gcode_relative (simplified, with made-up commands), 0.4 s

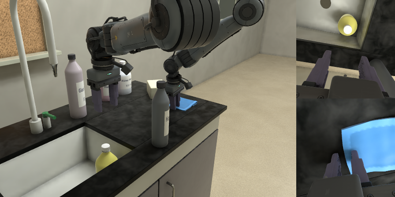R 316 -272 20, 0 -14 -99, 1 -99 14, 23. L 296 162 179, 0 0 -100, 0 -100 0, 55. Base. Camera -273 632 503, 59 -71 -39, -77 -64 0

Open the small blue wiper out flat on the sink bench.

T1 G91 G1 X0.1 Y-0.7 Z-5.6 A0.0 B0.0 C0.0 S13.2
